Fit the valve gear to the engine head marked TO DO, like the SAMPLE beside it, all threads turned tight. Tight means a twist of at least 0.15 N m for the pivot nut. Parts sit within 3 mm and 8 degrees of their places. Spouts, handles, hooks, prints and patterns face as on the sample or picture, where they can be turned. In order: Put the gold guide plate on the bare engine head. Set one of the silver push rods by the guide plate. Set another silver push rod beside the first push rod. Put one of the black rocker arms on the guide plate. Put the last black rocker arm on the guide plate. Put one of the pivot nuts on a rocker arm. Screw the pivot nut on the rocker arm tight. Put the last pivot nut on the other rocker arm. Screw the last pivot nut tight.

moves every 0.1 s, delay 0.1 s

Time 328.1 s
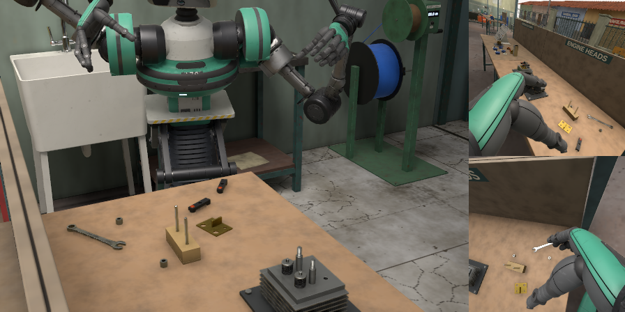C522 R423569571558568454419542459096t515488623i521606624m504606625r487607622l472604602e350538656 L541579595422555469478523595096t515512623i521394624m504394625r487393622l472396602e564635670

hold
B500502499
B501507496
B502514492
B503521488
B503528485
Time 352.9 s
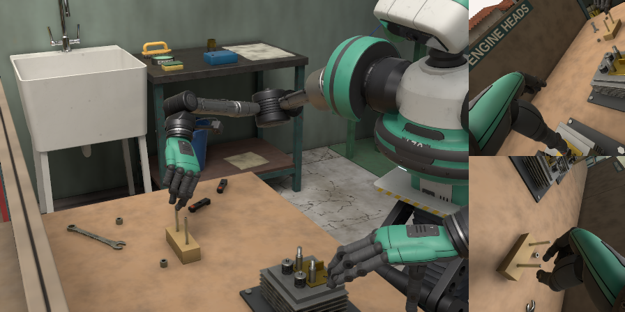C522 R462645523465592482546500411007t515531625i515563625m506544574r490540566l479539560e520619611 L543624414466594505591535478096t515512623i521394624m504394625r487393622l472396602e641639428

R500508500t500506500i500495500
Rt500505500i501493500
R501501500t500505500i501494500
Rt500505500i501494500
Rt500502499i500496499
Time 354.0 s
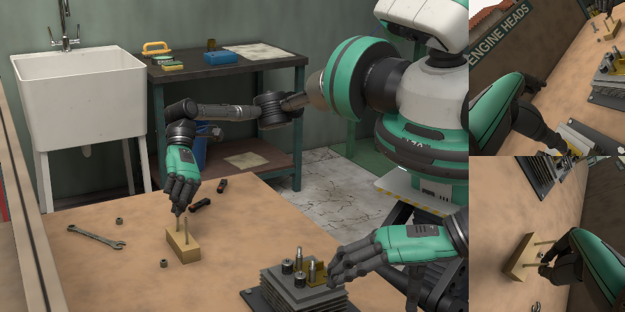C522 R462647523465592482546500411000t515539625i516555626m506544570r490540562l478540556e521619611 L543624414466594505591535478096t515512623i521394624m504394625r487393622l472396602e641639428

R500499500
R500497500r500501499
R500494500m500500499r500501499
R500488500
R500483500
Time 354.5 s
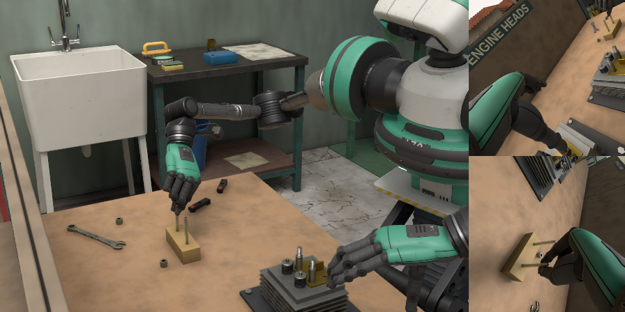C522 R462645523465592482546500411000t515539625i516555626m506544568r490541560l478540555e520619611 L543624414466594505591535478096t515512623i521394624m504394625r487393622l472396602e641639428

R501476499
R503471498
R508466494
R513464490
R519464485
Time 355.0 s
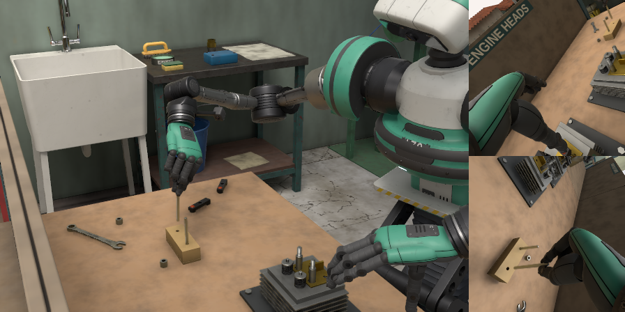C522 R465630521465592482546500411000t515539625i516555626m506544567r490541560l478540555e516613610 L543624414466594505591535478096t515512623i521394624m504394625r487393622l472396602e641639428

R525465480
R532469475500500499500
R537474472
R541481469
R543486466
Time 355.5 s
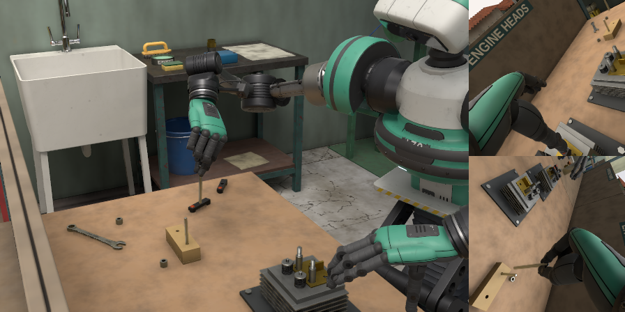C522 R481616508465592483545501411000t515539625i516555626m506544567r490541560l478540555e510606607 L543624414466594505591535478096t515512623i521394624m504394625r487393622l472396602e641639428

R544490464
R545491464
R546492464
R546492465
R546492465
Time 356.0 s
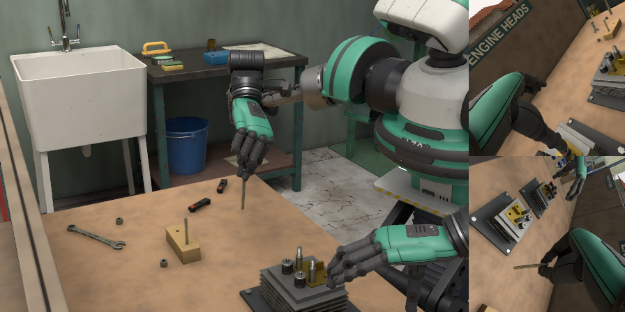C522 R504612490465592483545500411000t515539625i516555626m506544567r490541560l478540555e501611588 L543624414466594505591535478096t515512623i521394624m504394625r487393622l472396602e641639428

R545493465
R544497466
R541501469
R534507474
R526513480
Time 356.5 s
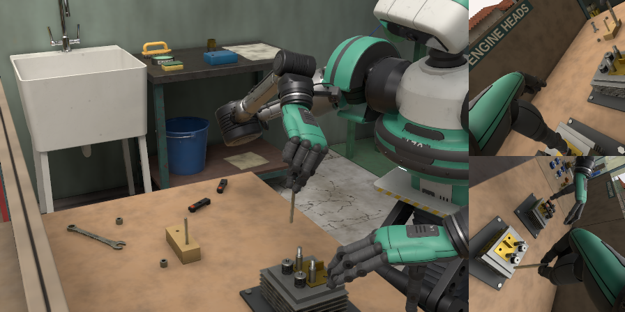C522 R525611473465592483545500411000t515539625i516555626m506544567r490541560l478540555e497613563 L543624414466594505591535478096t515512623i521394624m504394625r487393622l472396602e641639428

R517520487
R511524492
R505525497
R502522499
R500516501
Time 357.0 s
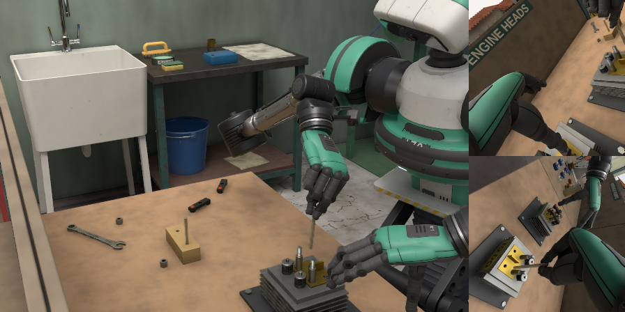C522 R530623469466592482545500411000t515539625i516555626m506544567r490541560l478540555e500618562 L543624414466594505591535478096t515512623i521394624m504394625r487393622l472396602e641639428

R500510501
hold
R500501500
hold
hold
R501503499
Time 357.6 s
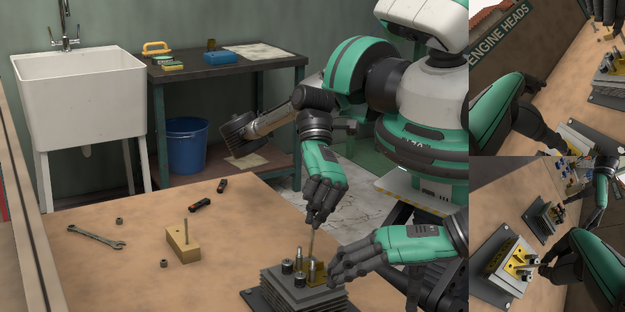C522 R530625469466592482546500411000t515539625i516555626m506544567r490541560l478540555e500620564 L543624414466594505591535478096t515512623i521394624m504394625r487393622l472396602e641639428

R502505499
R503506499
R503505500
R502503500
hold
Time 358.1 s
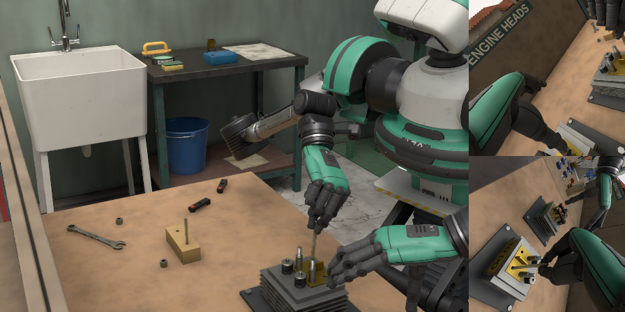C522 R531628469466592482546500411000t515539625i516555626m506544567r490541560l478540555e501621564 L543624414466594505591535478096t515512623i521394624m504394625r487393622l472396602e641639428

hold
R500501500
R500502500
R500504500
R500505500
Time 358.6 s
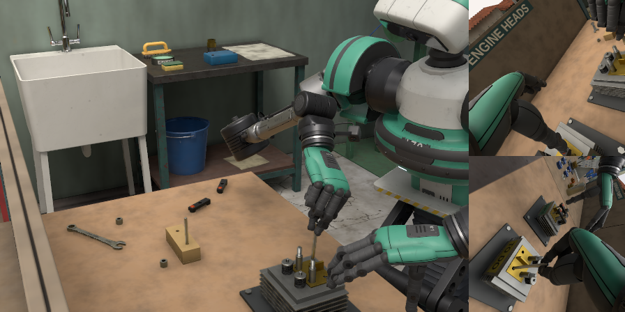C522 R531628469466592482546500411000t515539625i516555626m506544567r490541560l478540555e501621564 L543624414466594505591535478096t515512623i521394624m504394625r487393622l472396602e641639428

hold
hold
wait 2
R499502501
R499506503
R498510504
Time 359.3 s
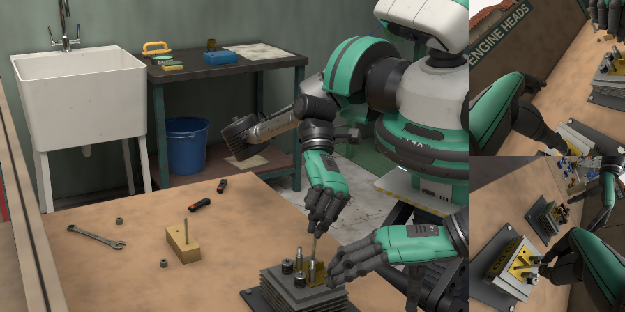C522 R531630469466592482546500411000t515539625i516555626m506544567r490541560l478540555e501622566 L543624414466594505591535478096t515512623i521394624m504394625r487393622l472396602e641639428

R498512504
R498515503
R499517503
R500519502
R500518501
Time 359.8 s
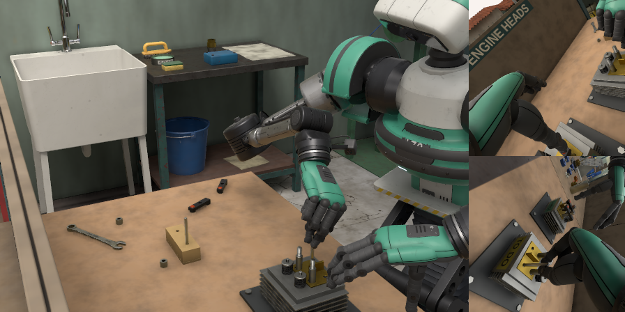C522 R530638470466592482546500411000t515539625i516555626m506544567r490541560l478540555e503624571 L543624414466594505591535478096t515512623i521394624m504394625r487393622l472396602e641639428

R500516500
R500512500t500505499i501494498
R500507500t500502499i500498499
R500504501t500499500i500501500
R500502502i500501500
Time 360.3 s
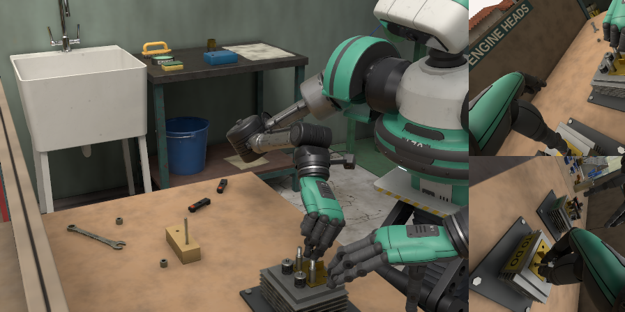C522 R530644470466592482546500411000t515538625i516556626m506544567r490541560l478540555e505626573 L543624414466594505591535478096t515512623i521394624m504394625r487393622l472396602e641639428

R499501502t500498500i500502500
Rt500497500i500502500
Rt500495500i499505500m500500501r500500501l500500501
Ri499505499m500499503r500499503l500499502
Ri499503499m500500505r500499504l501498503
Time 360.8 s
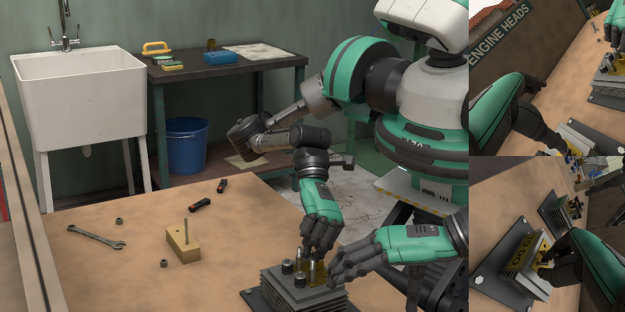C522 R529645471466592482546500411003t515534625i515560626m506544568r490541561l478540555e505626574 L543624414466594505591535478096t515512623i521394624m504394625r487393622l472396602e641639428

Ri500501499m500500505r500499503l501499503
Ri500499500m500500502r500500502
Rt500500499m500500502r500500502
R500497500l500500501
R500492500
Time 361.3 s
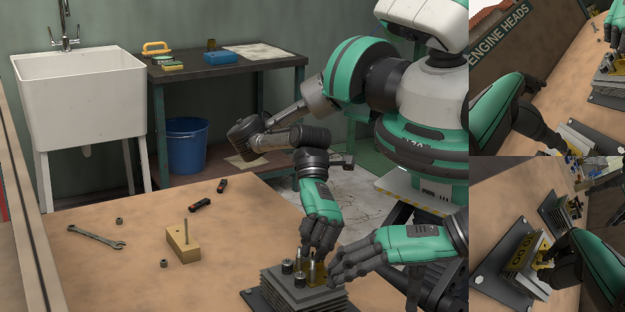C522 R529644471466592482546500411004t515533624i515561626m506543574r490540566l479539559e505625574 L543624414466594505591535478096t515512623i521394624m504394625r487393622l472396602e641639428

R501484500
R500478501
R497474502
R493473504t500498501i500503500
R484477510
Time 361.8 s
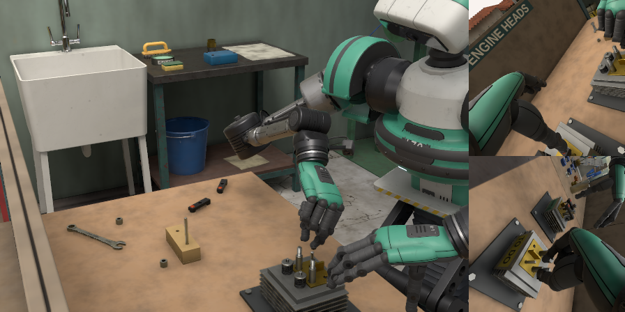C522 R528634472466592482546500411005t515532624i515561626m506543574r490540566l479539559e502622571 L543624414466594505591535478096t515512623i521394624m504394625r487393622l472396602e641639428

R474483516t500498500
R464492522
R456498527
R452503529
R451505530
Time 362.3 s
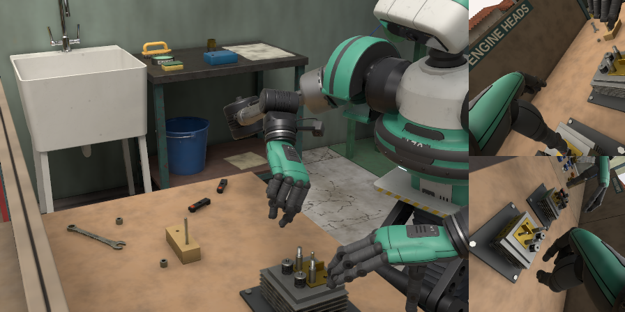C522 R510630483466592482546500411008t515530624i516563626m506543574r490540566l479539559e503613590 L543624414466594505591535478096t515512623i521394624m504394625r487393622l472396602e641639428

R452506529
R452506529
R452507529500501501500
R452508530
R453508529
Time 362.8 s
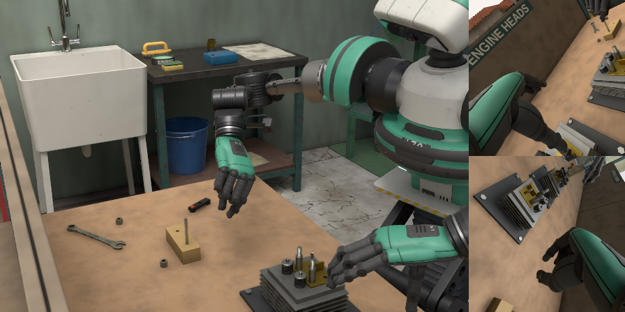C522 R486633498465592482545500411008t515530624i516563626m506543574r490540566l479539559e508601607 L543624414466594505591535478096t515512623i521394624m504394625r487393622l472396602e641639428

R456509527
R464510522
R472511517
R483510511
R492509506
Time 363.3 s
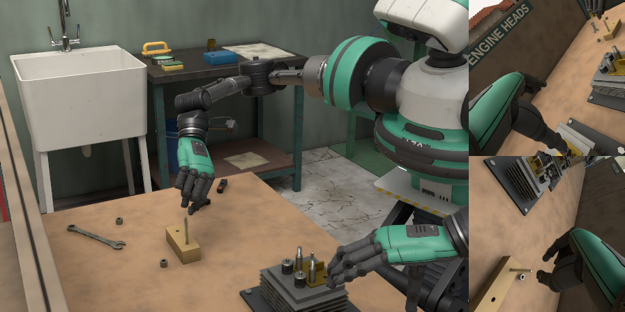C522 R469639509465592482545500411008t515530624i516563626m506543574r490540566l479539559e511596611 L543624414466594505591535478096t515512623i521394624m504394625r487393622l472396602e641639428

hold
R500502500
hold
hold
R501503500
R503507501
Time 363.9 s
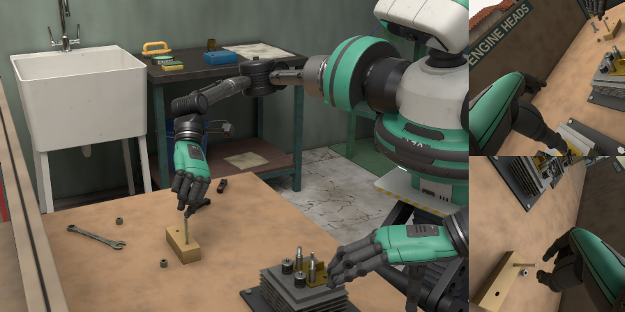C522 R468640509465592482545500411008t515530624i516563626m506543574r490540566l479539559e511596611 L543624414466594505591535478096t515512623i521394624m504394625r487393622l472396602e641639428

R503514501501500500500
R501517500t500503500i500497500
R500514500t500505500i500495500
R500508500t500505500i500494500
R500503501t500504500i500494500
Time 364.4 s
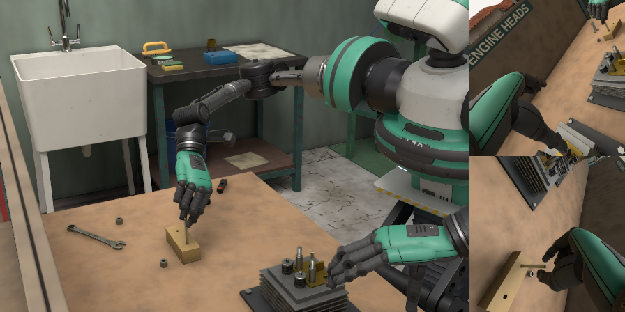C522 R469647509465592483545501411003t515533624i516560626m506543574r490540566l479539559e511598611 L543624414466594505591535478096t515512623i521394624m504394625r487393622l472396602e641639428

R500501500t500504500i501494500
Rt500504500i501494499
Rt500501500i500496499
Rt501504498i501494498m500500499r500500499l500500499
Rt501506498m500500497r500500497l500501498
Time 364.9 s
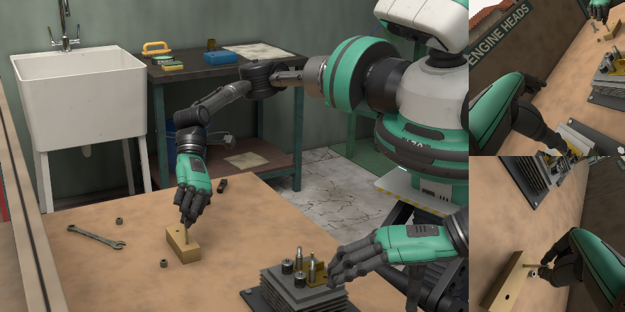C522 R469647509465592483545501411000t515536625i516554626m506543574r490540566l479539559e511598611 L543624414466594505591535478096t515512623i521394624m504394625r487393622l472396602e641639428

Rt501507498i501494498l501500497
Rm500500497r500500497l501500497
Rt500506498m500500497r500500497l500501498
Rm500500497r500501498
hold
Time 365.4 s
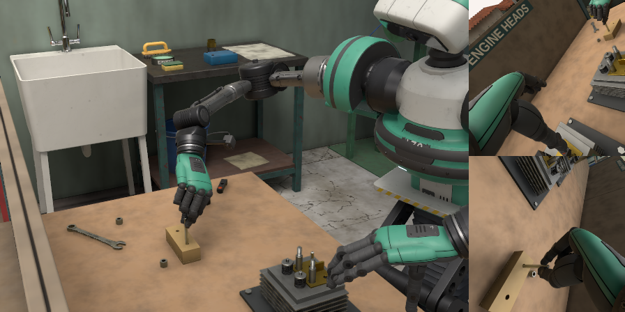C522 R469647509465592483545501411000t515537624i516554626m506544570r490540561l479540555e511598611 L543624414466594505591535478096t515512623i521394624m504394625r487393622l472396602e641639428

R500497500
R500494500
R500488500
R501484500
R502478499
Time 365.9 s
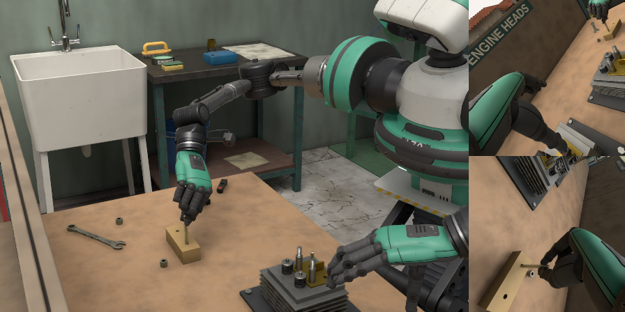C522 R469644509465592483545501411000t515537624i516554626m506544568r490541561l478540555e511597611 L543624414466594505591535478096t515512623i521394624m504394625r487393622l472396602e641639428

R504475497
R510473493
R516474489
R524474483
R531476478
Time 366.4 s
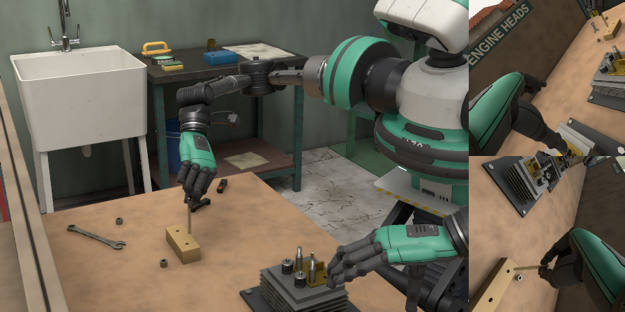C522 R474632506465592483545501411000t514537624i516554626m506543568r490541561l478540555e509597610 L543624414466594505591535478096t515512623i521394624m504394625r487393622l472396602e641639428

R537477473t502505499m500500499r500501499l500500499e489514481
R540478470
R541477469
R542478469
R542478470499499500500
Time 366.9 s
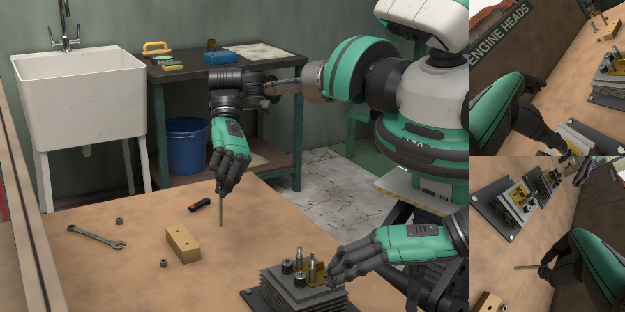C522 R493620492465592483545501411000t515537624i516554626m506544568r490542560l478540554e502606595 L543624414466594505591535478096t515512623i521394624m504394625r487393622l472396602e641639428

R542480470
R542482470
R543485469
R544489468
R544493468
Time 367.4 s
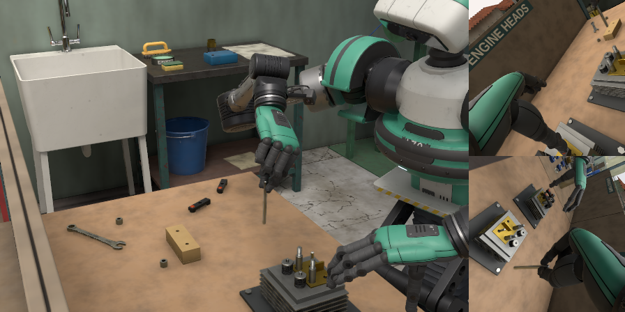C522 R514611476465592482546500411000t515537624i516554626m506544568r490542560l478540554e496609570 L543624414466594505591535478096t515512623i521394624m504394625r487393622l472396602e641639428

R541498470
R538503473
R531510478
R524516483
R515522489
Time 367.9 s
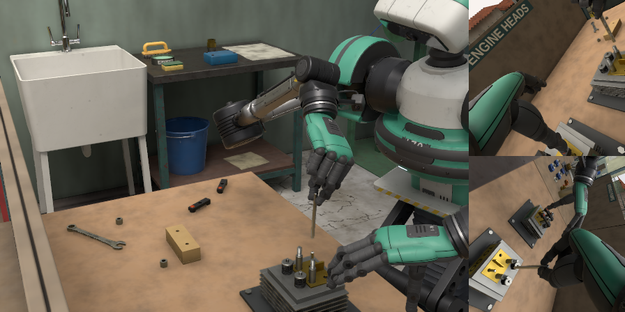C522 R532613462465592482545501411000t515537624i516554626m506544568r490542560l478540554e497610550 L543624414466594505591535478096t515512623i521394624m504394625r487393622l472396602e641639428

R508525494
R503524498
R501521500
R500515501
R500510501
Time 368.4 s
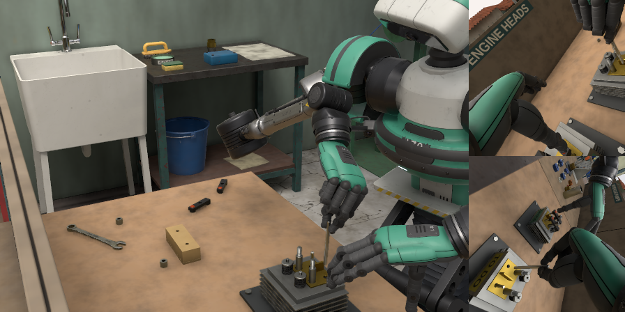C522 R536624459465592482546500411000t515537624i516554626m506544568r490542560l478540554e499615552 L543624414466594505591535478096t515512623i521394624m504394625r487393622l472396602e641639428

hold
R500501500
hold
hold
R501503499
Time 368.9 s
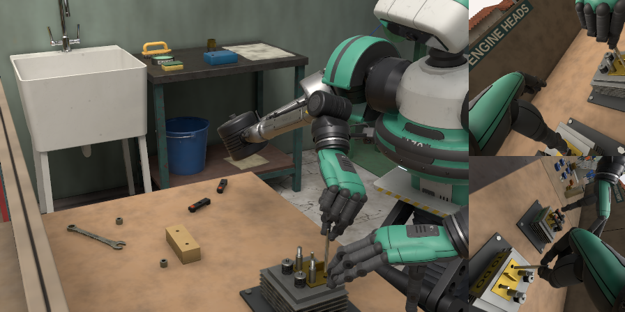C522 R536626459465592482546500411000t515537624i516554626m506544568r490542560l478540554e499616553 L543624414466594505591535478096t515512623i521394624m504394625r487393622l472396602e641639428

R501505498
R501504499
R501501500
hold
hold
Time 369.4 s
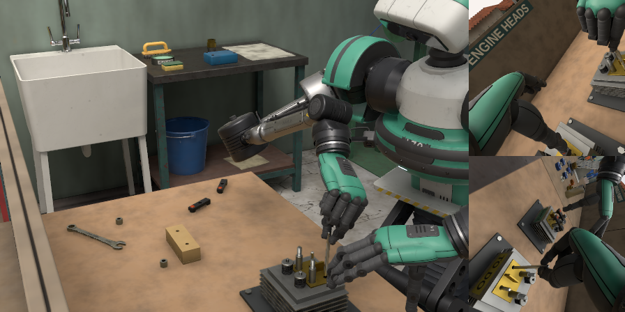C522 R536627459465592482546500411000t515537624i516554626m506544568r490542560l478540554e500617553 L543624414466594505591535478096t515512623i521394624m504394625r487393622l472396602e641639428

hold
R500500500
R500501500
R500504500
R500505500
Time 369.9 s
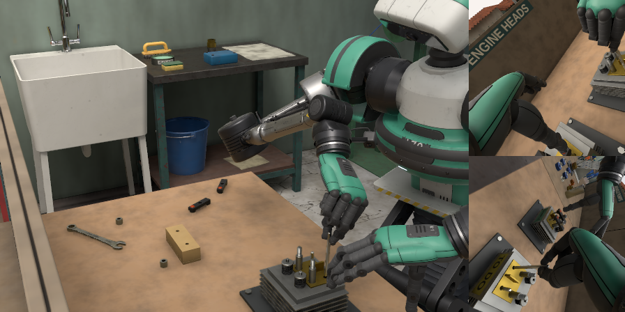C522 R536628459465592482546500411000t515537624i516554626m506544568r490542560l478540554e500617553 L543624414466594505591535478096t515512623i521394624m504394625r487393622l472396602e641639428

R500504500
hold
hold
hold
R500502501
R500505502
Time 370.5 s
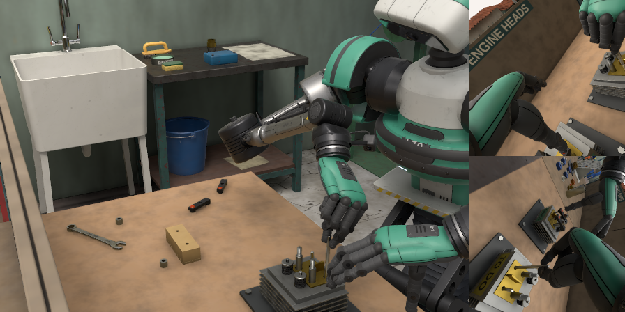C522 R536629459465592482546500411000t515537624i516554626m506544568r490542560l478540554e500618553 L543624414466594505591535478096t515512623i521394624m504394625r487393622l472396602e641639428

R499509503
R499512503
R499515502
R500518502
R500519501
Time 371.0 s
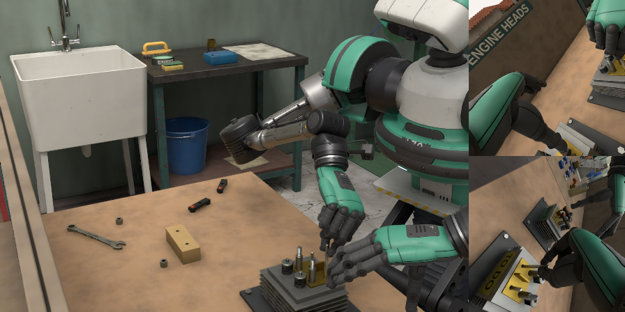C522 R536636460465592482546500411000t515537624i516554626m506544568r490542560l478540554e501620557 L543624414466594505591535478096t515512623i521394624m504394625r487393622l472396602e641639428

R500518501
R500516500
R500512500t500505499i500496499
R500507500t500502500i500499500
R500504500t500499500i500501500
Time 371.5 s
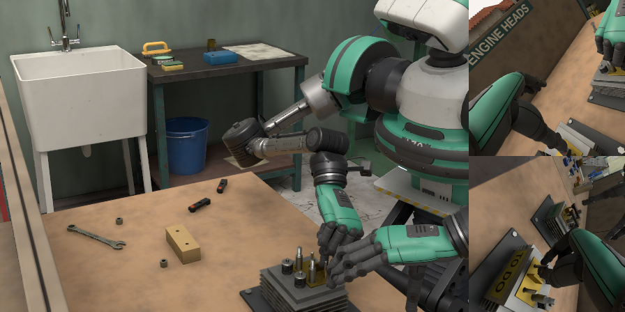C522 R536643460465592482546500411000t515537625i516554626m506543567r490542560l478540554e502623560 L543624414466594505591535478096t515512623i521394624m504394625r487393622l472396602e641639428

Rt500498500
R501501499t500498500i500502500
Rt501497500i500502500
Rt500497500i499505500m500500501r500500501l500500501
R500500500t500499500m500500502r500500502l500499502
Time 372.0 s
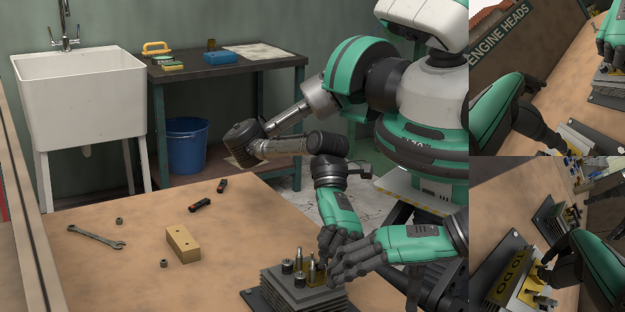C522 R536644460465592482546500411002t515533625i516557626m506544568r490542560l478540554e502623560 L543624414466594505591535478096t515512623i521394624m504394625r487393622l472396602e641639428

Rm500499503l501499502
R500499500i500502500m500500502r500500502l500500502
R500496500m500500502l500500501
R500491500r500499501l500500501
R501483500m500500502r500499501l501500501e495491494
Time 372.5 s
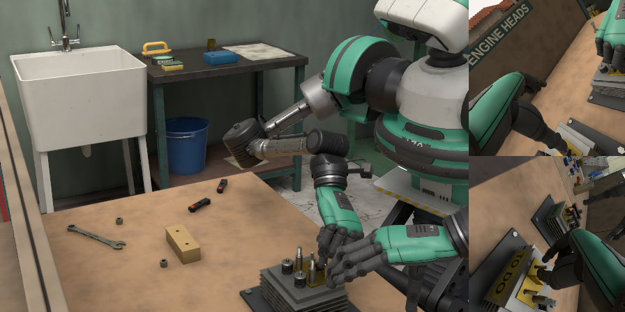C522 R536643460465592482546500411004t515533625i516560626m506543571r490542563l478540557e502623559 L543624414466594505591535478096t515512623i521394624m504394625r487393622l472396602e641639428

R500476501500501500500m500500502r500500502l501500502
R498473503501504500500m500500502r500500502
R497474505501508499500t500499500i500502500
R494479509500515499500t500493500i499507500
R490485514500521499500t500492500i499508500r500499501
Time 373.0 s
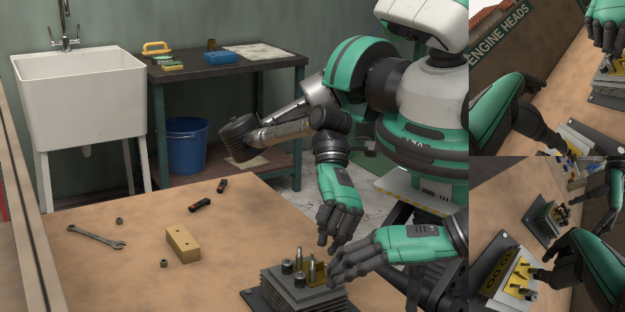C522 R534631462464592487535500406007t515531625i516563626m506543574r491541565l479539559e500618555 L543624414466594505591535478096t515512623i521394624m504394625r487393622l472396602e641639428

R487492520501528498500
R484497523501533498500
R483500525500535498500
R482500526500535498500
R481501527500535498500e497495502
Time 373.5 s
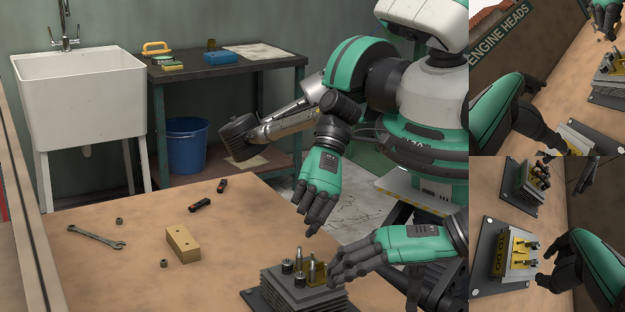C522 R527629474466594506481500402016t515525625i515569626m506543574r491540566l479539559e500619556 L543624414466594505591535478096t515512623i521394624m504394625r487393622l472396602e641639428

R480503528500535498500e491483506
R479506529500535498500e487474511
R478508531499535498500e486463515
R477509533499536499500e484453519
R476510534499536499500e487450521
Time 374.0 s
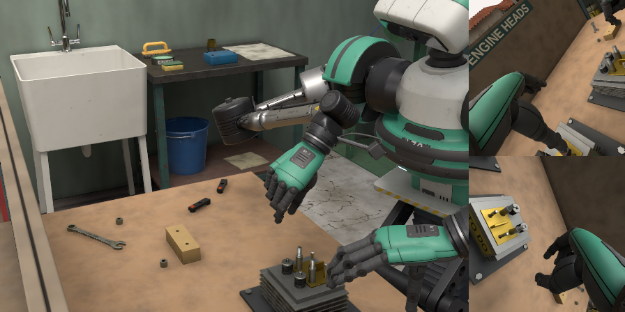C522 R518632488477595521432500426016t515525625i515569626m506543574r491540566l479539559e496609561 L543624414466594505591535478096t515512623i521394624m504394625r487393622l472396602e641639428

R475511536498536498500e493456523
R474512538498535498500e497466527
R473512541498535499500e501475529
R472513543498535499500e504482533
R470514545498534500500e507485537
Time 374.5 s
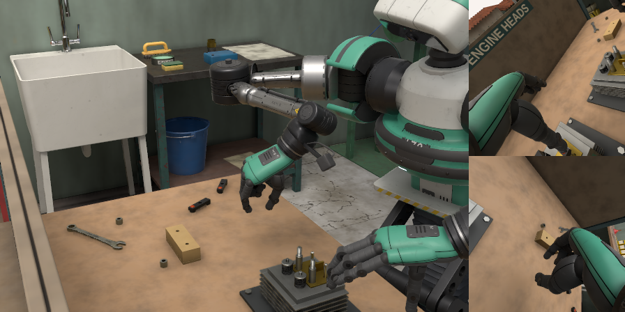C522 R506638508494596526402500480016t515525625i515569626m506543574r491540566l479539559e492589574 L543624414466594505591535478096t515512623i521394624m504394625r487393622l472396602e641639428

R469515547498532500500e510490541
R469514548498530501500e514499541
R470515549498528500500e517503543
R469515549499525501500
R469516549499521501500
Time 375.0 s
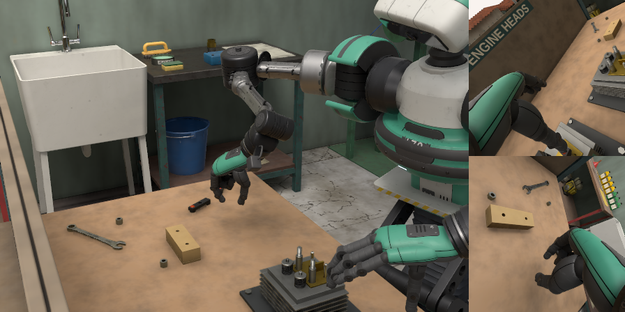C522 R489647535509597521407500537016t515525625i515569626m506543574r491540566l479539559e501586599 L543624414466594505591535478096t515512623i521394624m504394625r487393622l472396602e641639428

R469516549499518501500
R470515549499516501500
R471516547500513501500
R473517543500509501500
R479518535500506501500
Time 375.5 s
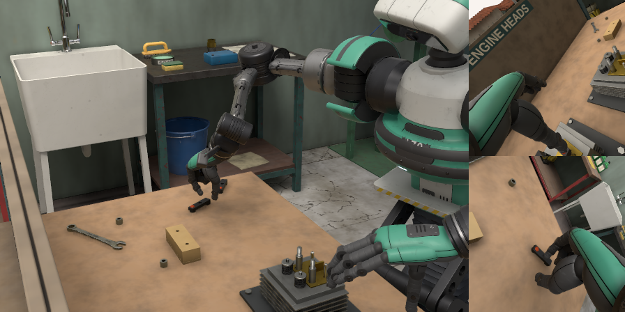C522 R475655559513598517420500559016t515525625i515569626m506543574r491540566l479539559e513587615 L543624414466594505591535478096t515512623i521394624m504394625r487393622l472396602e641639428

R485516525500504501500
R492513514
R496510506
R499506501
hold
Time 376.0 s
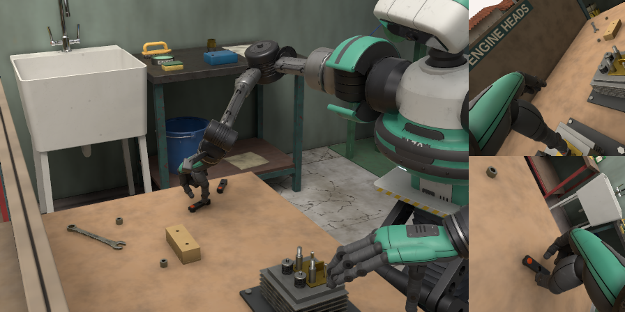C522 R470662566513598517422500562016t515525625i515569626m506543574r491540566l479539559e515587617 L543624414466594505591535478096t515512623i521394624m504394625r487393622l472396602e641639428

R500500500500500500500
R500499500
R501500500
R502502502500498500500
R503505503500497500500
R503507503
R502508502500499500500t500505500i500495500
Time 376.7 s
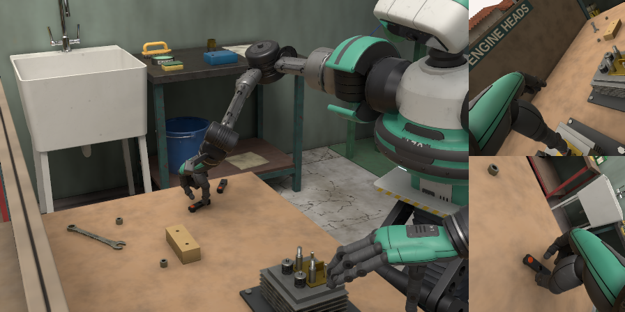C522 R471663567513598517420500560016t515525625i515569626m506543574r491540566l479539559e516587618 L543624414466594505591535478096t515512623i521394624m504394625r487393622l472396602e641639428

R500506501t500507500i501493500
R499504500t500507500i501493500
R500502500t500506500i501493500
Rt500506500i500493500
Rt500502499i500497499
